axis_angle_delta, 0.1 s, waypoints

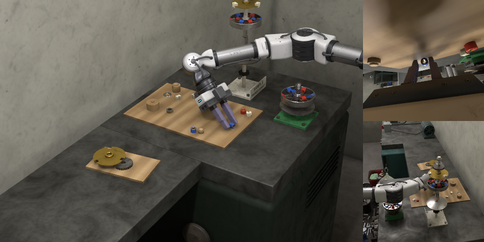R 767 37 884, -62 35 -71, -49 -87 0, 27. Base. Camera 464 1569 1856, 25 -82 -52, -96 -27 -3

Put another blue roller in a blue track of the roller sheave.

position: 0.0 0.0 0.6; rotation: 0.28 -0.83 0.49 2.1
base: 0.0 0.0 0.0
